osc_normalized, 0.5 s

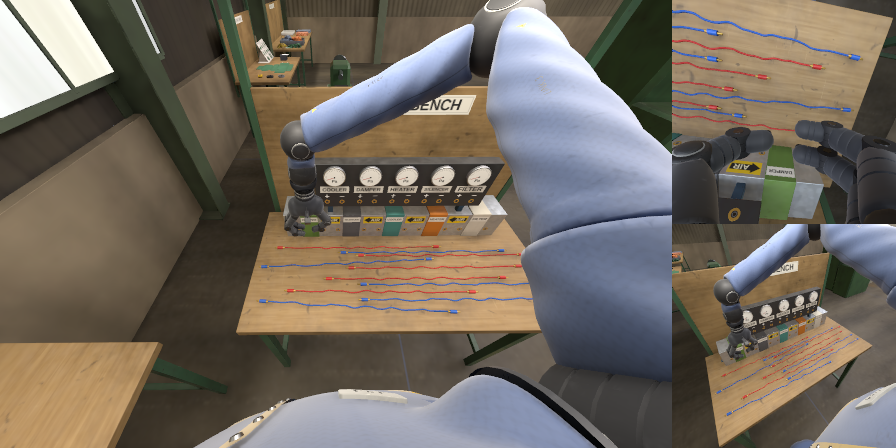R 679 11 267, 5 3 -100, 4 100 3, 22, tips 0 -23 158, 15 21 160, -15 21 160. Base. Camera 138 -15 883, 67 -9 -74, -14 -99 0

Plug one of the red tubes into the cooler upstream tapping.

[0.075, -0.774, -0.234, 0.027, -0.056, -0.036, 0.71, 0.000, 0.000, 0.000, 0.000, 0.000, 0.000, 0.000, 0.000, 0.000, 0.000, 0.000, 0.000]
